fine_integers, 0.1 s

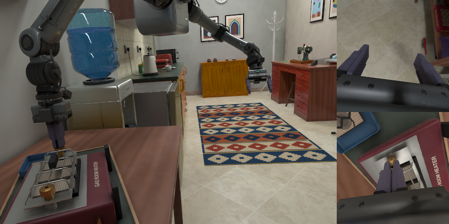R -141 -650 134, 0 0 -100, 93 37 0, 6. L 443 139 140, 14 -73 -67, -99 -17 -3, 94. Base. Camera 403 -1167 378, -33 91 -25, 94 32 -8
-14120,-64992,13409,17683,25960,15,557,44307,13933,13965,18891,-16194,8622,9400,0,0,0

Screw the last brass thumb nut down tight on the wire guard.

-14141,-64989,13554,11139,29372,15,779,44314,13910,13964,18890,-16193,8625,9400,8,8,0
